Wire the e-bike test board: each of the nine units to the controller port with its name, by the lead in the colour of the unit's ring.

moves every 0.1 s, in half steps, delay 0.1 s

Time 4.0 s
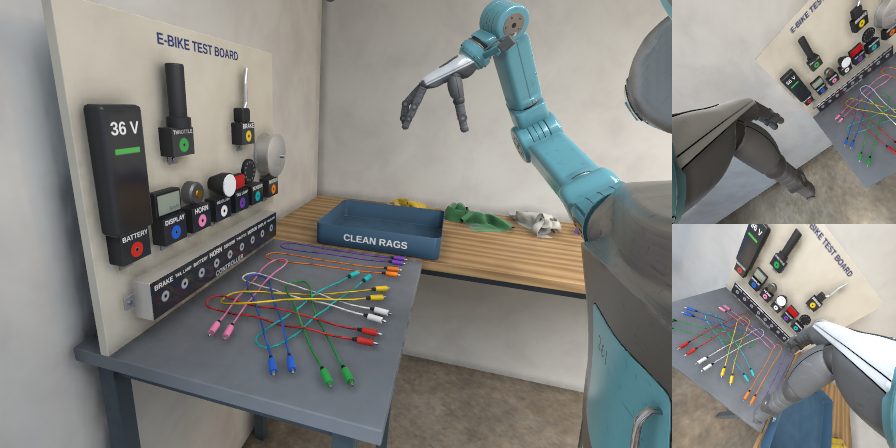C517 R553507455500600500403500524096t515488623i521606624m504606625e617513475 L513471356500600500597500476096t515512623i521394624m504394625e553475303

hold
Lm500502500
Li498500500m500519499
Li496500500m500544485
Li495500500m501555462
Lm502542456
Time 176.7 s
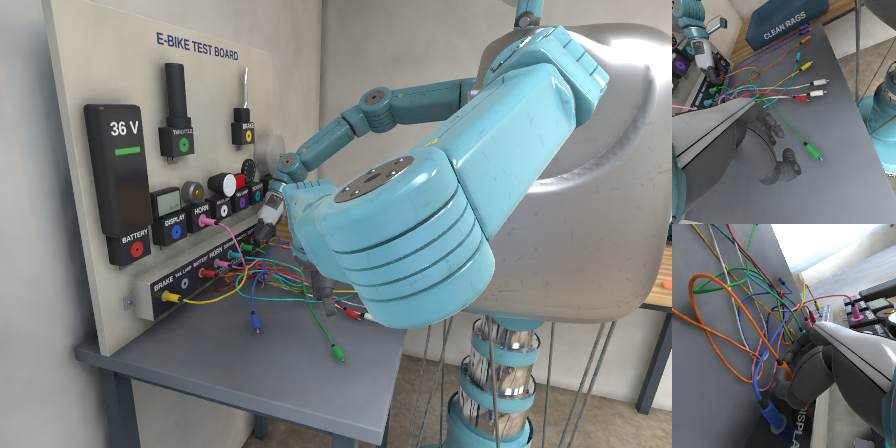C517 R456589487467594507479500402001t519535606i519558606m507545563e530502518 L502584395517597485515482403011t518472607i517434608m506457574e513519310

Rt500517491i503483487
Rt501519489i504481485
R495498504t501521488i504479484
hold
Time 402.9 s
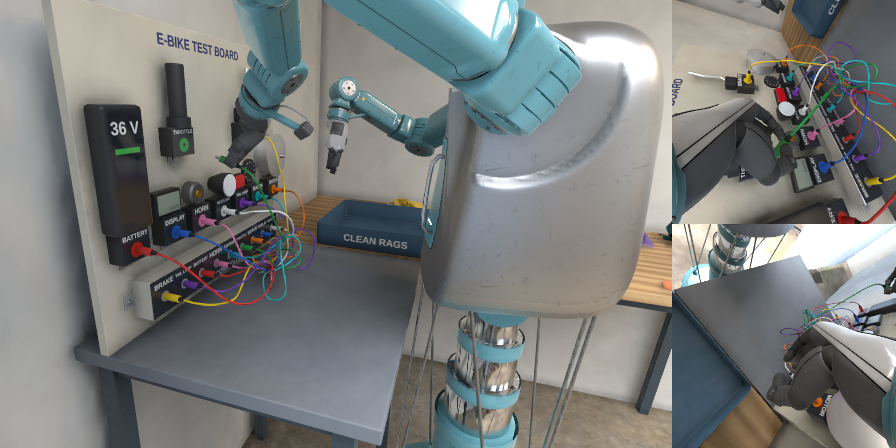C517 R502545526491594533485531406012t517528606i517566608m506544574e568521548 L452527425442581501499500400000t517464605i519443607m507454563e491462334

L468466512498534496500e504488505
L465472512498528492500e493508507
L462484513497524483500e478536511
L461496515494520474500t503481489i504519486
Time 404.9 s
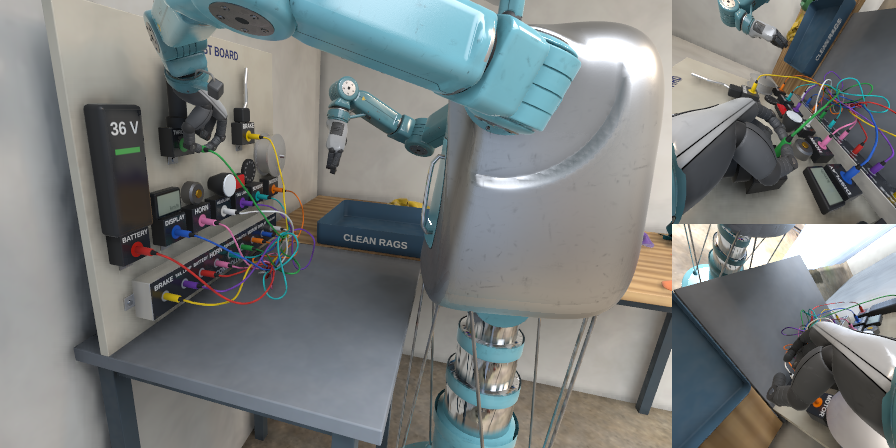C517 R502545526491594533485531406012t517528606i517566608m506544574e568521548 L438524432468594510470500405001t518465606i521443608m507454562e482472346

L492500502
L494498501
L494496501
L492494502
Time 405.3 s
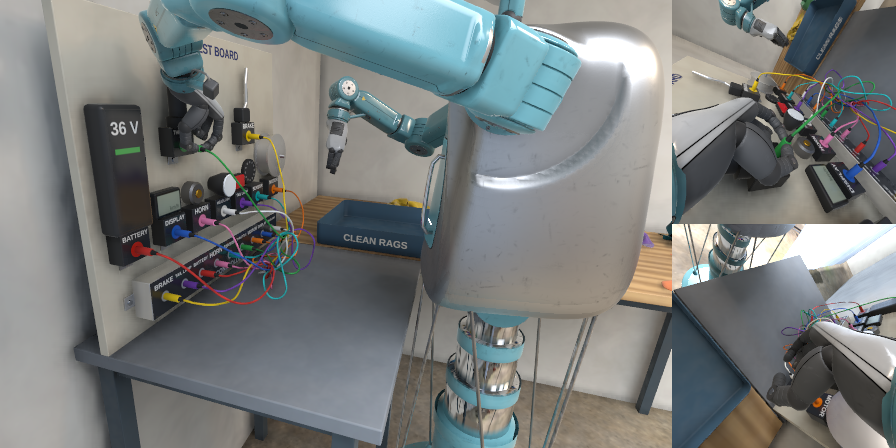C517 R502545526491594533485531406012t517528606i517566608m506544574e568521548 L436523432468594510470500405001t518465606i521443607m507454562e482472347

L493492500t501489494i500511492
L494492501t502486493i501514491
Lt502484491i501516489
Lt502482489i502518487
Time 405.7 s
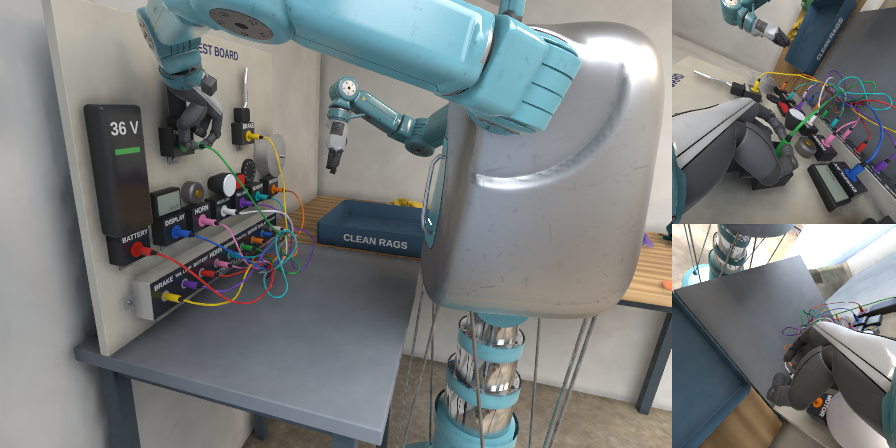C517 R502545526491594533485531406012t517528606i517566608m506544574e568521548 L436522433468594510469500405001t519465606i519443608m507454562e482472348

Lt503480488i505520485
Lt503478486i505521483
hold
hold
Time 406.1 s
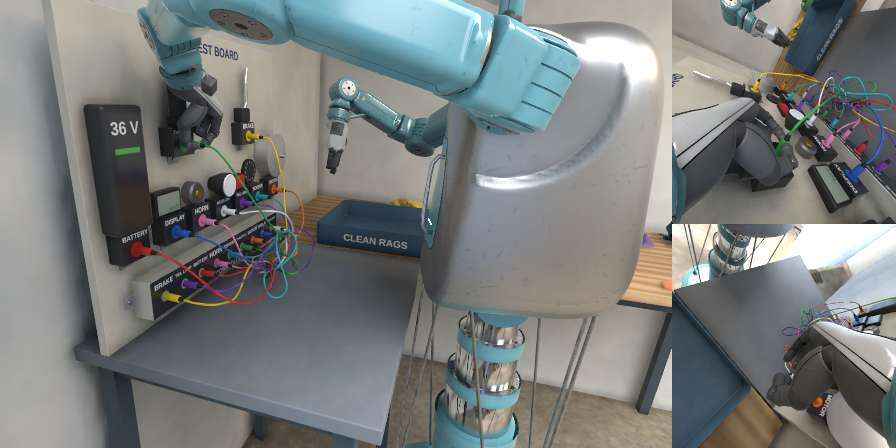C517 R502545526491594533485531406012t517528606i517566608m506544574e568521548 L436523433468594510469500405000t519464606i519443608m507454562e482472348

Lt502479487
hold
hold
hold
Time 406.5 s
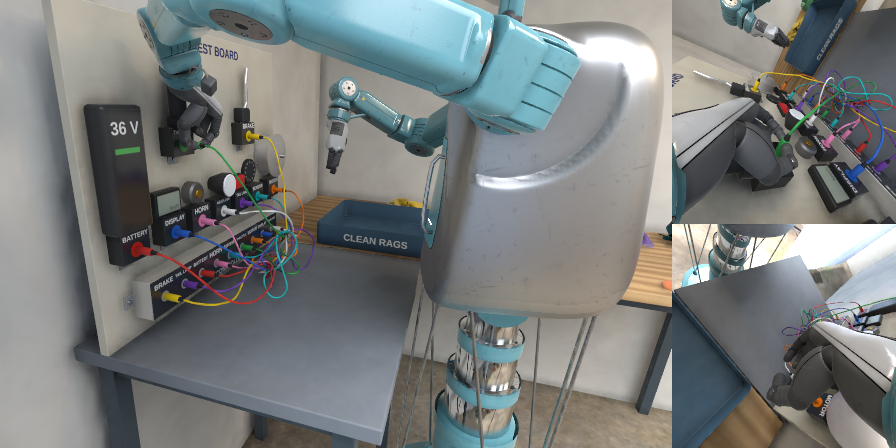C517 R502545526491594533485531406012t517528606i517566608m506544574e568521548 L436523433468594510469500405000t519464606i519443608m507454562e482472348

L498498499
L501500498
hold
L499500497
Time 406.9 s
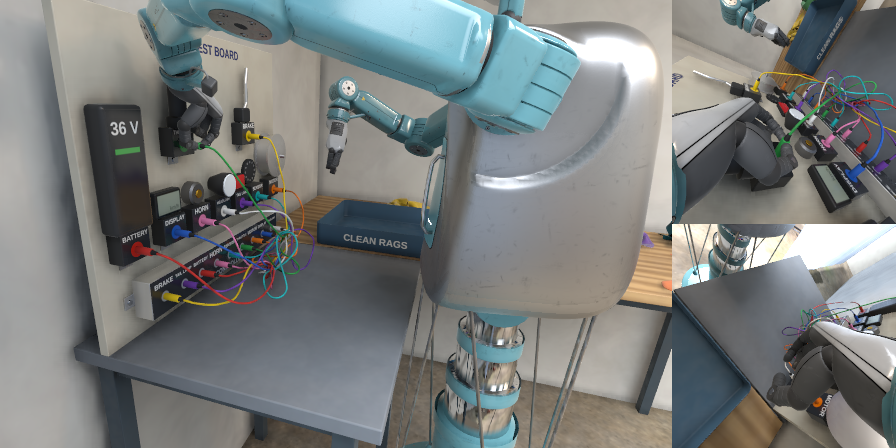C517 R502545526491594533485531406012t517528606i517566608m506544574e568521548 L436523433468594510470500405000t518464606i519443608m507454562e482472347

L495498497
L492496497
L489496498
L487496498
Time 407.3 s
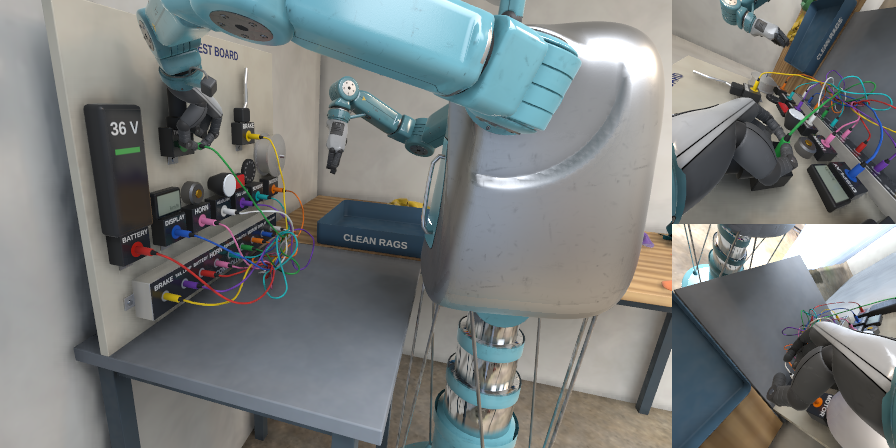C517 R502545526491594533485531406012t517528606i517566608m506544574e568521548 L436523433468594510469500405000t518464606i519443608m507454562e482473348

L478496497
L473494496
L477494494
Lt503479486i505521484
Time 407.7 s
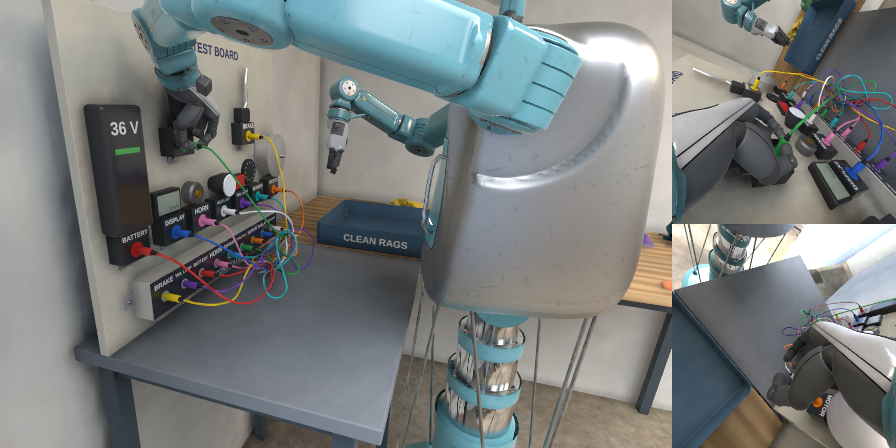C517 R502545526491594533485531406012t517528606i517566608m506544574e568521548 L435523433468594510469500405000t518463605i519442608m507454562e481474349

hold
hold
L492496497e505488496
L501500498
L504500501
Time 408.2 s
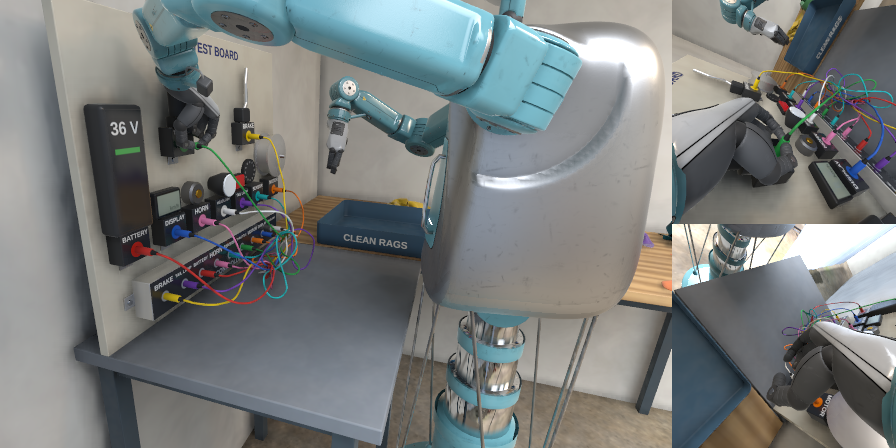C517 R502545526491594532485531406012t517528606i517566608m506544574e568521548 L435523433467594510469500405000t518463605i518442608m507454562e482472348

L504500501
L503500499
Lt502484490i504517489
Lt501494497i501506497
Lt500501500i500500501
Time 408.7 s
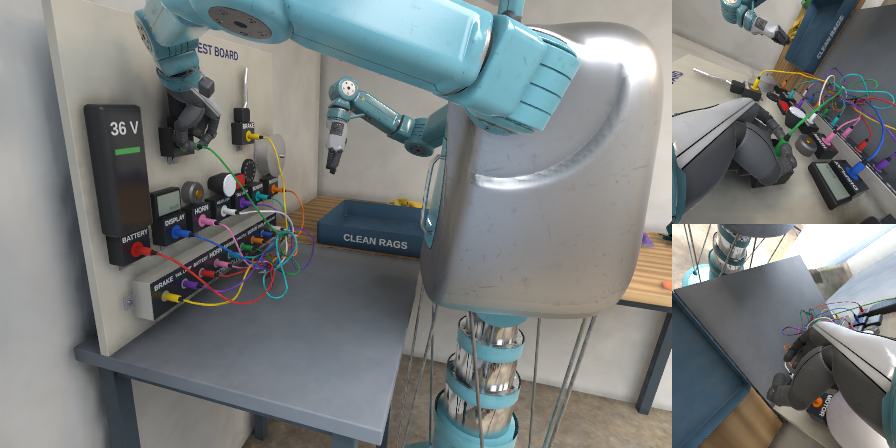C517 R502545526491594533485531406012t517528606i517566608m506544574e568521548 L435523433468594510470500405000t518463605i518442608m507454562e482472348

Lt500501500i500499500
L498500499t501502500i500498499
Lt501502500i500498499
L500500500t500506501i499494499m500501502
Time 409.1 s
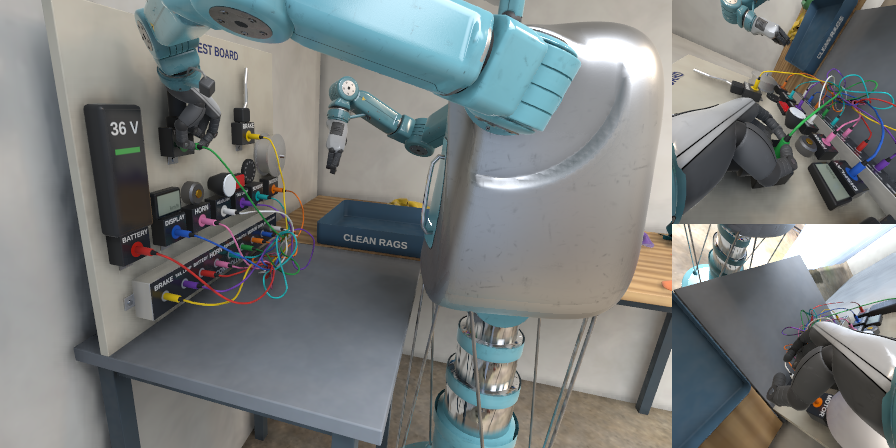C517 R502545526491594533485531406012t517528606i517566608m506544574e568521548 L435523433468594510470500405003t518466606i518440608m507454562e482472348

Lt500506500i499493499m500502506
Lt499504501i499495500m500502507
Lt500502500i500499500m500502507
L501498498m499500506
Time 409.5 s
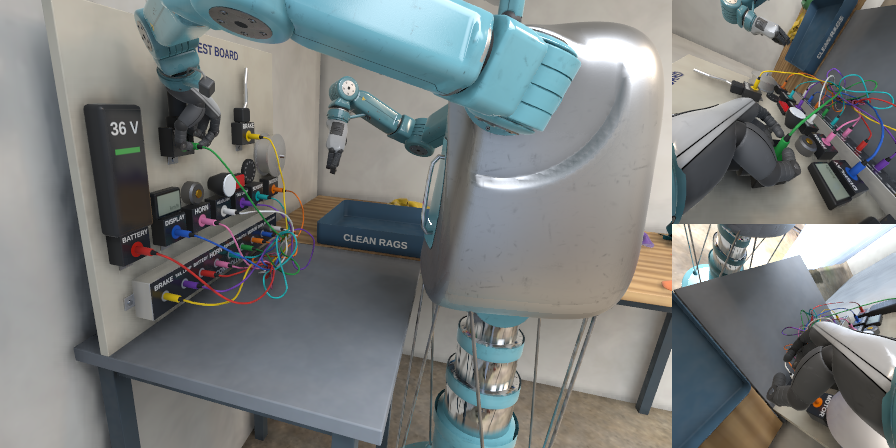C517 R502545526491594533485531406012t517528606i517566608m506544574e568521548 L435523433468594510470500405011t517472606i517433607m507457568e482472348

L509484497m499499505
L522470493500498500500
L533460486500490500500
L540462481499482497500m500500501
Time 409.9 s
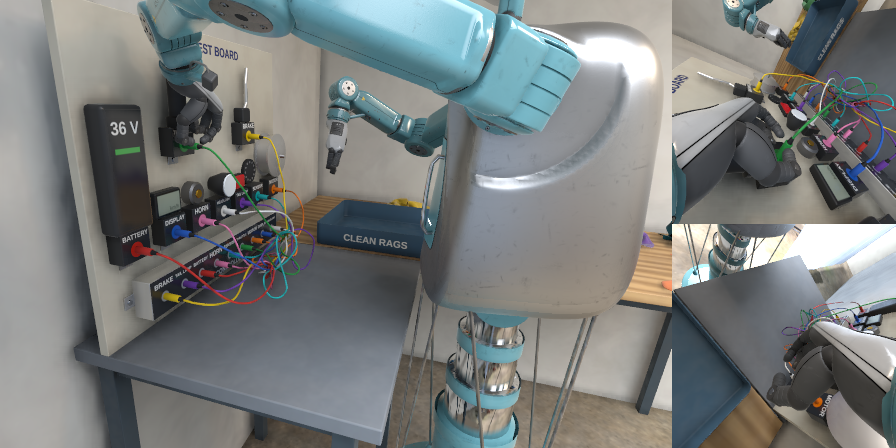C517 R502545526491594533485531406012t517528606i517566608m506544574e568521548 L438519431467594510471500404012t518472606i518434607m506456574e484468344

L539472478497474493500
L537484477497468493500e528454476
L536490476497464493500e532450478
L536490476497464493500e532454481
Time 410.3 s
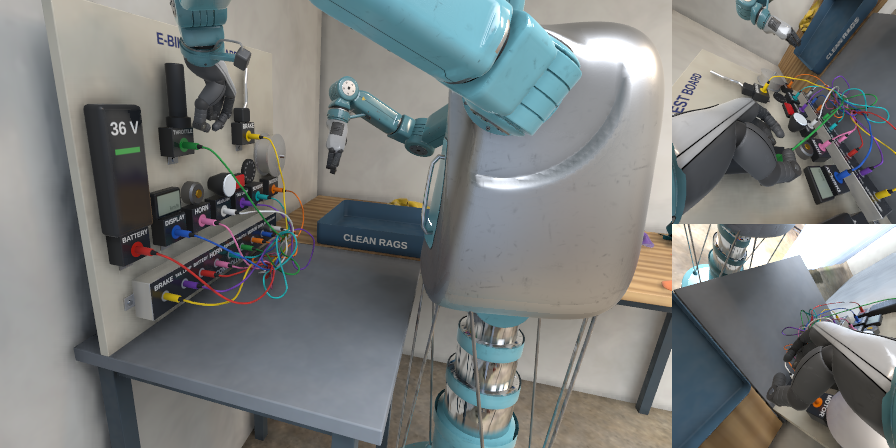C517 R502545526491594532485531406012t517528606i517566608m506544574e568521548 L446514426469595502491499400012t518472606i518434607m506456574e490459338

L533490476497464493500e532458485
L533490476498464492500e529466486
L535490478498464492500e524478482
L535492478500464493500e520486482
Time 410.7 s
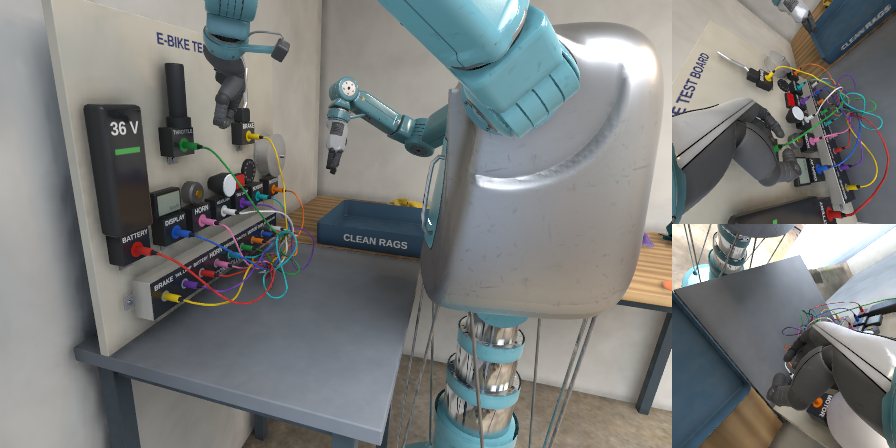C517 R502545526491594532485531406012t517528606i517566608m506544574e568521548 L454511421475597493518498402012t518472606i518434607m506456574e496452335

L533492476500462493500e516492480
L533490476500462493500e513498480
L535490478500464493500e512500482
L533492476502466494500e511502483
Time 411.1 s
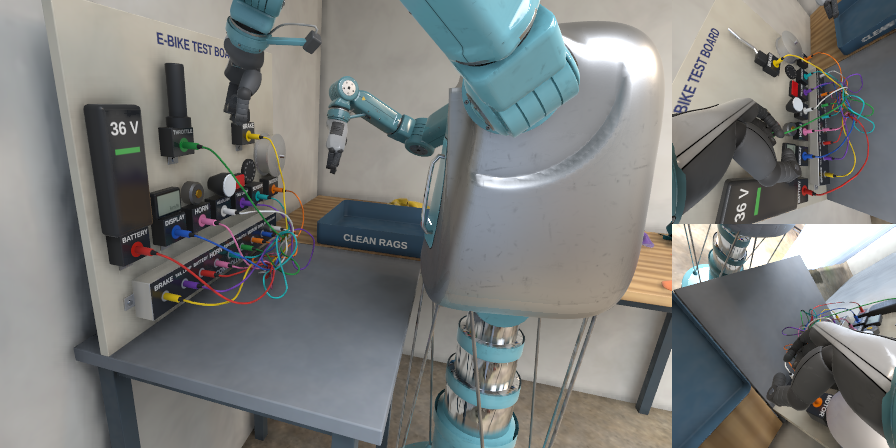C517 R502545526491594533485531406012t517528606i517566608m506544574e568521548 L461510416482598487543496410012t518472606i518434607m506456574e500451330

L528492480502468494500e506504485
L523494484502474494500
L514496490501486496500
hold
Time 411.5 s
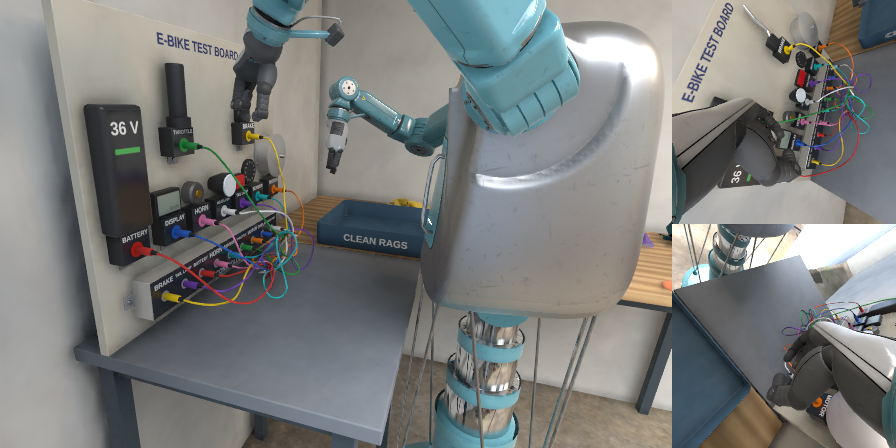C517 R502545526491594533485531406012t517528606i517566608m506544574e568521548 L467508412489598486561495421012t518472606i518434607m506456574e501451328

hold
hold
hold
hold
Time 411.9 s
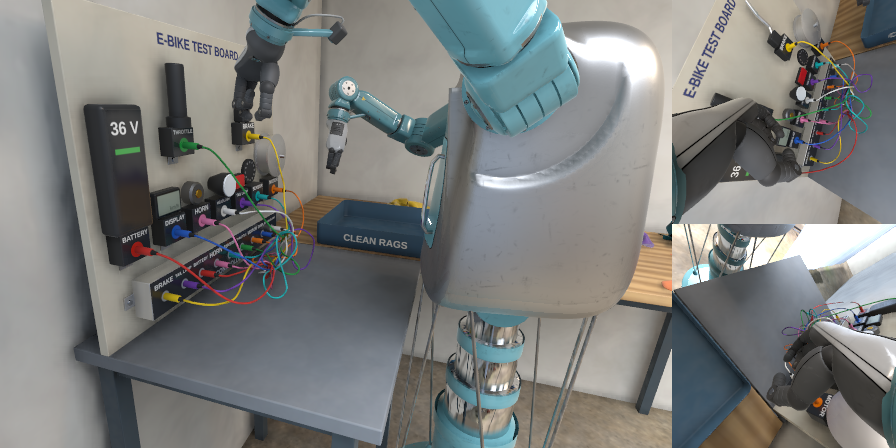C517 R502545526491594533485531406012t517528606i517566608m506544574e568521548 L468508411489598485561495421012t518472606i518434607m506456574e501451328

hold
hold
hold
hold
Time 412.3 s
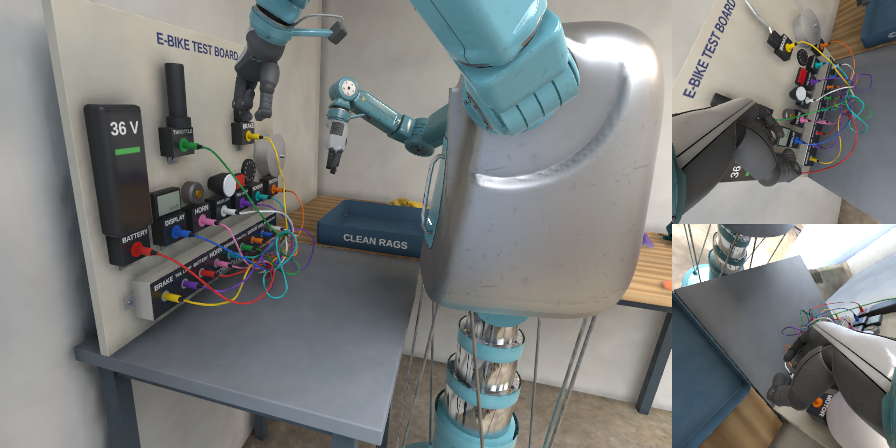C517 R502545526491594533485531406012t517528606i517566608m506544574e568521548 L467508411489598485561495421012t518472606i518434607m506456574e501451328

done
